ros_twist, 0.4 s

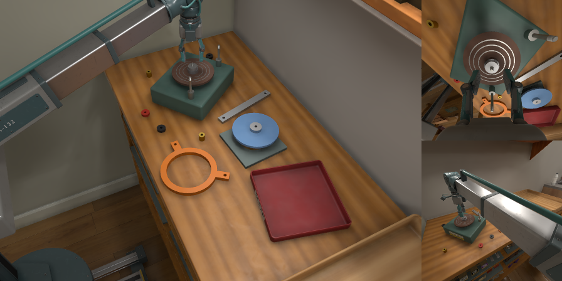R 816 206 163, -1 0 -100, 90 -44 0, 48. Base. Camera 419 -774 916, 28 60 -75, 90 -44 -1

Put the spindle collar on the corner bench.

twist: {linear: {x: 0.001, y: 0.000, z: -0.005}, angular: {x: 0.00, y: 0.00, z: 0.00}}
gripper: {position: 0.048}
cmd_vel: {linear: {x: 0.000, y: 0.000}, angular: {z: 0.000}}
